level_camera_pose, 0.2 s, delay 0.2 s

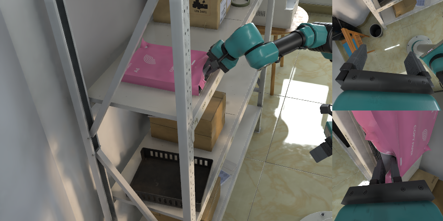R 98 785 1179, -64 72 26, -67 -69 28, 16. L 424 878 838, -45 85 26, 76 22 61, 94. Camera 2133, -4 64 77, 100 7 0
R525696545436572526433431528016 L606720460455585526576522561094

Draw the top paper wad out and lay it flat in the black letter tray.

R525695544424557531448418522016
